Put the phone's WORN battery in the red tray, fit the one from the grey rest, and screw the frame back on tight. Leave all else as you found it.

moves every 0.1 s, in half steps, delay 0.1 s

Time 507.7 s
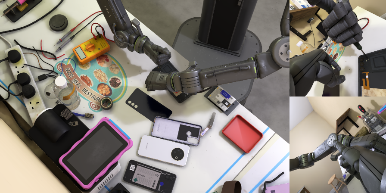C567 R520813424599491512511486402000t559578567i520536549m505535543r489534539l476531541e453779495 L501836402480598507592521468007t513475604i513447606m505463562r492466555l482467550e601781404

R495506515502456499500
R495504513502464499500
R497500508501476497500
R500496504
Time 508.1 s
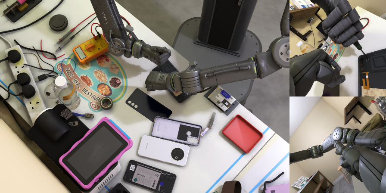C567 R519813427594491534532486406000t559578567i520536549m505535543r489534539l476531541e453778489 L501836402480598507592521468007t513475604i513447606m505463562r492466555l482467550e601781404

R502494504
R503490503
hold
hold
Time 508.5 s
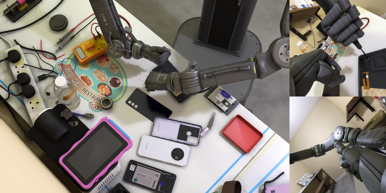C567 R519812427593490535534486407000t559578567i520536549m505535543r489534538l476531541e453777488 L501836402480598507592521468007t513475604i513447606m505463562r492466555l482467550e601781404

hold
hold
R507496486500544500500
R512494471499586498500
R508494462500618500500
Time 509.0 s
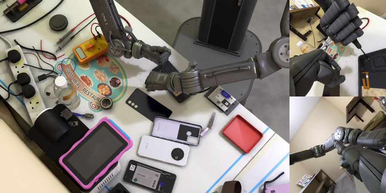C567 R520812425597489523522485403000t558578567i520536549m505535543r489534538l476531541e452778494 L501836402480598507592521468007t513475604i513447606m505463562r492466555l482467550e601781404

R503496462502626499500e537562619
R497500462504628500500e574594621
R491504463504628500500
R479506465504630500500
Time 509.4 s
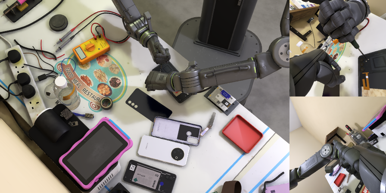C567 R520810415587488453452484414000t558578567i520536549m505535543r489534538l476531541e463792514 L501836402480598507592521468007t513475604i513447606m505463562r492466555l482467550e601781404

R466506471504632500500e702634573
R458506478506632498500e719616530
R456506484506634498500e722594485
R455508491504634498500
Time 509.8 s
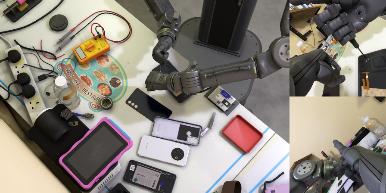C567 R513811408531488406406485471000t558578567i520536549m505535543r489534538l476531541e497813522 L501836402480598507592521468007t513475604i513447606m505463562r492466555l482467550e601781404

R459508495504626498500
R474506500501590497500
R490504502501548497500
R497502503
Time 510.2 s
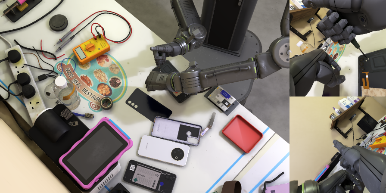C567 R504812407468489406407486533000t558578567i520536549m505535543r489534538l476531541e522819511 L501836402480598507592521468007t513475604i513447606m505463562r492466555l482467550e601781404

R500502504
R499504503
R501504502
hold
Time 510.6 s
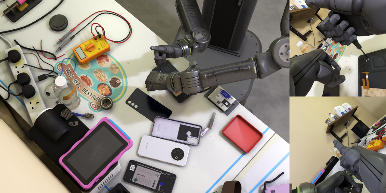C567 R504813408464490407408486537000t558578567i520536549m505535543r489534538l476531541e523819510 L501836402480598507592521468007t513475604i513447606m505463562r492466555l482467550e601781404

hold
R500502500
hold
R503504501
R503506503
R505506502498490501500
R507506501497480499500
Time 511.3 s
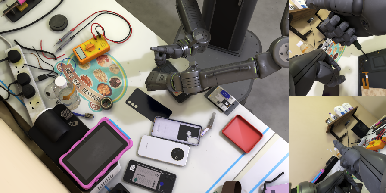C567 R504813407464490407408486537000t559578567i520536549m505535543r489534539l476531541e523819510 L501836402480598507592521468007t513475604i513447606m505463562r492466555l482467550e601781404

R512506502497470499500
R513506501497462499500
R519506503497452499500
R521506504497444499500e410482540
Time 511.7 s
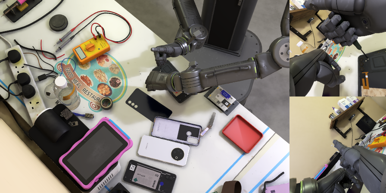C567 R506813407481491402403486520000t559578567i520536549m505535543r489534539l476531541e515818516 L501836402480598507592521468007t513475604i513447606m505463562r492466555l482467550e601781404

R525506507497434499500e391474539
R526506511497428499500e376464535
R526506515497422499500
R527504517497418499500
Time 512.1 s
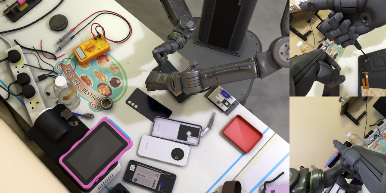C567 R511813408519491402403486482000t559578567i520536549m505535543r489534539l476531541e496812522 L501836402480598507592521468007t513475604i513447606m505463562r492466555l482467550e601781404

R526504520497416499500
R523504523499416498500
R519506525499416498500
R516506523501420497500
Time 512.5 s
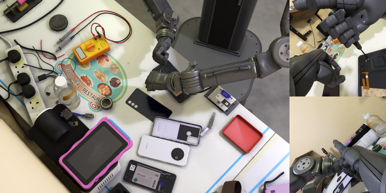C567 R517813411563490423422485439000t559578567i520536549m505535543r489534538l476531541e473800520 L501836402480598507592521468007t513475604i513447606m505463562r492466555l482467550e601781404

R512506523501426497500
R509506522501434497500
R507506521501442497500
R504506520501448497500
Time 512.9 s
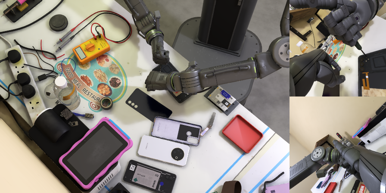C567 R520813416589491455454486413000t559578567i520536549m505535543r489534538l476531541e458788511 L501836402480598507592521468007t513475604i513447606m505463562r492466555l482467550e601781404

R503506518501450497500
R501506519501452497500
R501506519501452497500
R500506520501452497500
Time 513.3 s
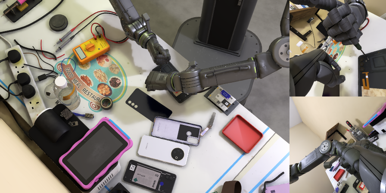C567 R521813419598491481480486403000t559578567i520536549m505535543r489534539l476531541e454781503 L501836402480598507592521468007t513475604i513447606m505463562r492466555l482467550e601781404

R499506518501452497500
R497506519501452497500
R496506517501452497500
R496506517501452497500
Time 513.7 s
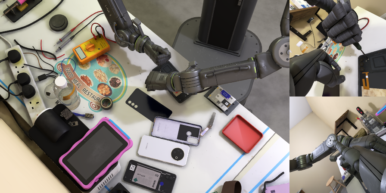C567 R520813423599491509508486401000t559578567i520536549m505535543r489534539l476531541e452778495 L501836402480598507592521468007t513475604i513447606m505463562r492466555l482467550e601781404

R495506515501456497500
R495506513503464497500
R498502510503476497500
R500498506
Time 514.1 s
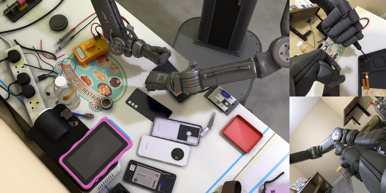C567 R519813426594491532531486406000t559578567i520536549m505535543r489534539l476531541e453777489 L501836402480598507592521468007t513475604i513447606m505463562r492466555l482467550e601781404

R502494504
R503492501
R503492501
hold
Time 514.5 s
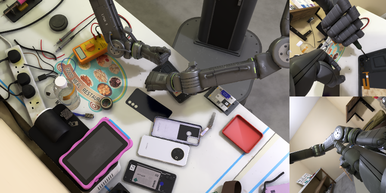C567 R519813427593490535534486407000t559578567i520536549m505535543r489534538l476531541e453777488 L501836402480598507592521468007t513475604i513447606m505463562r492466555l482467550e601781404

R503496501500500500500
hold
hold
hold
R508496488498544501500
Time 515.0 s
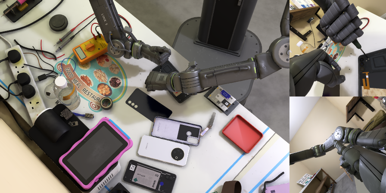C567 R519812427593490535534486407000t559578567i520536549m505535543r489534538l476531541e453777488 L501836402480598507592521468007t513475604i513447606m505463562r492466555l482467550e601781404

R513494473497586499500
R509494464499618498500
R503498462502626499500e537564619
R496502460504628500500e574596621
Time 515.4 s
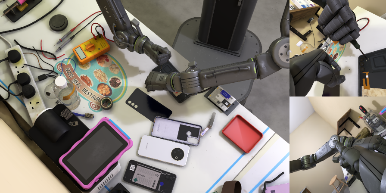C567 R521811420599488488486484402000t559578567i520536549m505535543r489534538l476531541e454783505 L501836402480598507592521468007t513475604i513447606m505463562r492466555l482467550e601781404

R491504463504628500500e623626618
R479504465504628500500e670638604
R469506472504632500500e704634573
R458508478506634498500
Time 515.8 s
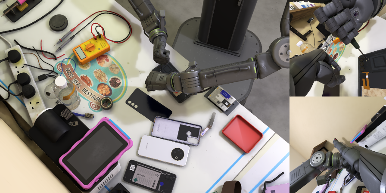C567 R518810411565488425424484437000t558578567i520536549m505535543r489534538l476531541e478804521 L501836402480598507592521468007t513475604i513447606m505463562r492466555l482467550e601781404

R456508484506634498500
R455508491505632496500
R459506495503626497500
R474504500501590497500
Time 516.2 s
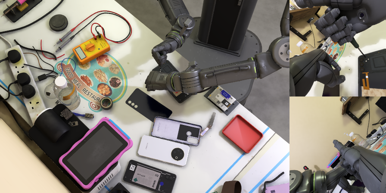C567 R507812407493489401401486508000t558578567i520536549m505535543r489534538l476531541e514818516 L501836402480598507592521468007t513475604i513447606m505463562r492466555l482467550e601781404

R490504502
R497504503500518500500
hold
R499504503
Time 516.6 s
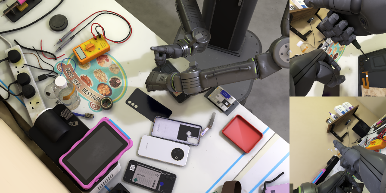C567 R504813407464489407408486537000t558578567i520536549m505535543r489534538l476531541e523818510 L501836402480598507592521468007t513475604i513447606m505463562r492466555l482467550e601781404

hold
R503502501
hold
hold
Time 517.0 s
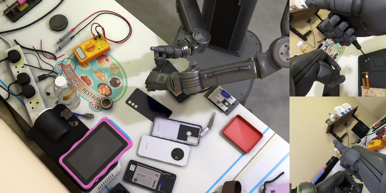C567 R504813407464490407408486537000t559578567i520536549m505535543r489534539l476531541e523818510 L501836402480598507592521468007t513475604i513447606m505463562r492466555l482467550e601781404

R502504504
R502506504499498498500
R505506502499490498500
R508506503500482500500e470500517
R512506502498470501500
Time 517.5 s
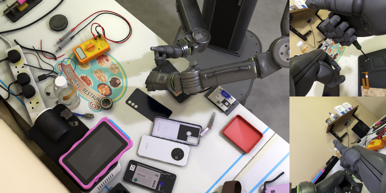C567 R504813407467490406407486534000t559578567i520536549m505535543r489534539l476531541e522818511 L501836402480598507592521468007t513475604i513447606m505463562r492466555l482467550e601781404

R514506503497462499500
R519506503497452499500
R520506507499444498500
R523506508499434498500
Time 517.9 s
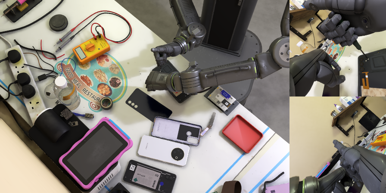C567 R507813407489490401402486512000t559578567i520536549m505535543r489534539l476531541e511817518 L501836402480598507592521468007t513475604i513447606m505463562r492466555l482467550e601781404

R526506511497426499500
R528506514497422499500
R527504517497418499500
R526504520499416498500
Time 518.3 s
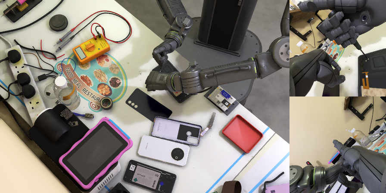C567 R513813408531490405405486471000t559578567i520536549m505535543r489534539l476531541e491810523 L501836402480598507592521468007t513475604i513447606m505463562r492466555l482467550e601781404

R523504523499416498500
R521504524500416500500
R517506525500420500500
R513506525502426499500
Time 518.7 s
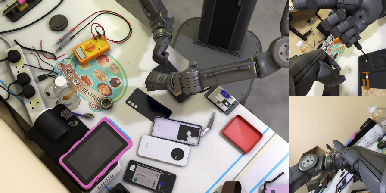C567 R518813412571490431430485430000t559578567i520536549m505535543r489534538l476531541e468797518 L501836402480598507592521468007t513475604i513447606m505463562r492466555l482467550e601781404

R507506523502434499500
R505506522502442499500
R504506520502448499500
R503506518501450497500
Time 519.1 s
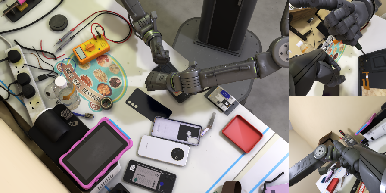C567 R520813417592491462461485409000t559578567i520536549m505535543r489534539l476531541e457786509 L501836402480598507592521468007t513475604i513447606m505463562r492466555l482467550e601781404

R501506519501452497500
R500504520501452497500
R500506520501452497500
R499506518502452499500
